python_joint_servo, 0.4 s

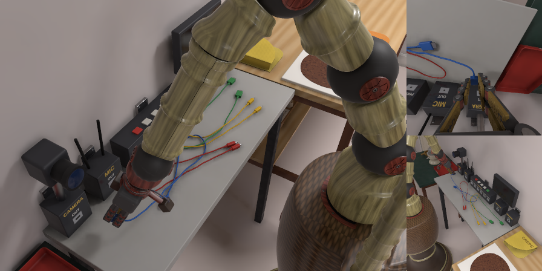R joints -39 28 3 122 -80 12 104, 528 329 79, 44 9 -89, -22 98 -1, 20. Torso joints 225. Base. Camera 49 683 910, 38 -60 -71, -85 -53 0
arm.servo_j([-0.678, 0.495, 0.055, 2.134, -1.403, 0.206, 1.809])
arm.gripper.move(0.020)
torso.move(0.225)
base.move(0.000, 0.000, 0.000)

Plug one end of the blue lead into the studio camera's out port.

arm.servo_j([-0.752, 0.486, 0.196, 2.004, -1.602, 0.341, 2.195])
arm.gripper.move(0.000)
